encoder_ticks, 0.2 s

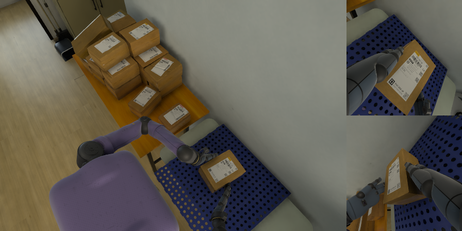R joints 109 61 -132 129 134 24 57, 492 -127 114, 12 99 -1, 86 -11 -51, 26, tips 52 88 63, 26 130 84, 7 130 84. L joints 77 15 -68 108 41 -80 160, 554 -69 136, 23 -88 -43, -53 -48 70, 27, tips 52 -88 63, 26 -130 84, 7 -130 84. Torso joints 199. Camera 232 -241 1198, 27 43 -86, 81 -58 -4
3286,2741,550,3518,3569,2325,2701,26,52,88,63,26,130,84,7,130,84,2928,2220,1271,3278,2518,1135,3870,27,52,-88,63,26,-130,84,7,-130,84,199

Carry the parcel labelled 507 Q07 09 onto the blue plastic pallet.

3171,2785,658,3477,3380,2242,2823,10,51,88,64,26,117,96,7,117,96,2908,2178,1252,3232,2494,1188,3863,12,52,-88,63,26,-117,97,7,-117,97,199
